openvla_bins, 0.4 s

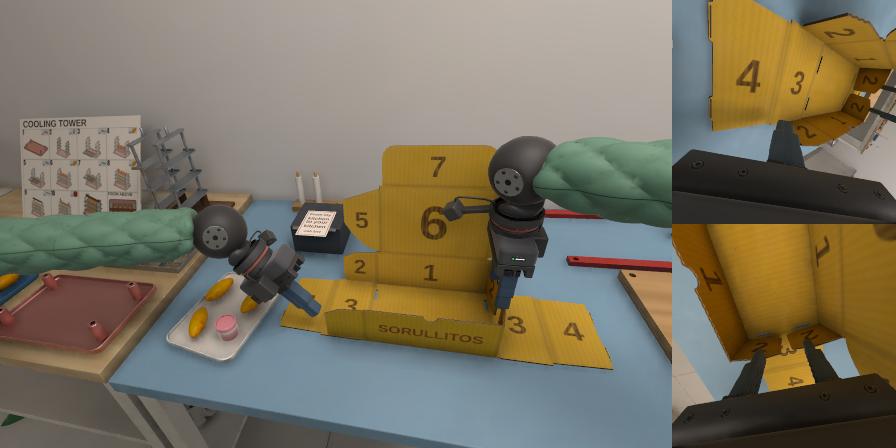R 266 102 573, 10 82 56, 22 -57 79, 53. L -42 149 627, 71 66 26, 67 -51 -54, 0. Camera 1310, -9 -83 -55

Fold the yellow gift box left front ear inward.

128 128 128 128 128 128 129 146 142 109 121 134 121 0
